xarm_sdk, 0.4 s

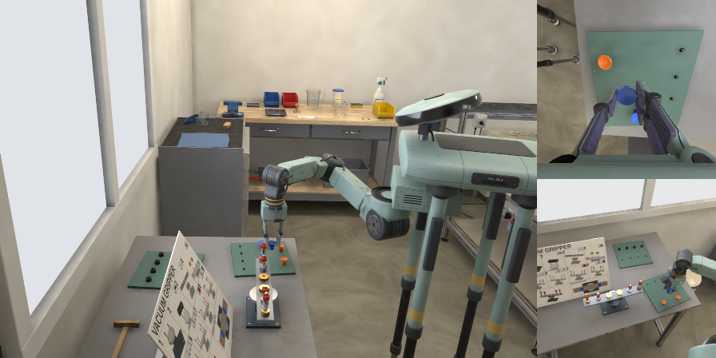R 610 51 80, 0 0 -100, 94 34 0, 29. Base. Camera 345 1441 860, 19 -91 -36, -98 -22 4
arm.set_servo_cartesian([609.7, 51.1, 80.4, 179.8, 0.0, 110.0])
arm.set_gripper_position(205)
base.move(0.0, 0.0, 0.0)

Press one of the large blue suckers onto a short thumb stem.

arm.set_servo_cartesian([600.6, 108.5, 167.0, 179.9, 0.0, 109.9])
arm.set_gripper_position(5)
